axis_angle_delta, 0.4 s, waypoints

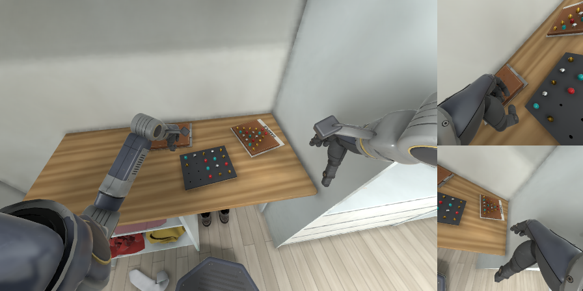R 390 -181 297, 0 0 -100, 100 2 0, 96, tips 15 -12 123, 21 106 124, 4 106 125, -13 107 122, -28 104 102. L 538 289 86, 0 0 -100, -99 -11 0, 12, tips 18 -28 107, 17 -66 108, 7 -44 74, -10 -40 66, -21 -39 59. Base. Camera 110 15 619, 65 13 -75, 19 -98 0

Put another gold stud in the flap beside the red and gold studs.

right position: 0.0 0.0 0.0
left position: -4.5 -4.9 -3.7; rotation: 0.02 0.09 -1.00 4.7; gripper: 1.1; thumb: 0.0 0.0 0.0; index: 0.0 0.0 0.0; middle: 0.0 0.0 0.0; ring: 0.0 0.0 0.0; little: 0.0 0.0 0.0
base: 0.0 0.0 0.0
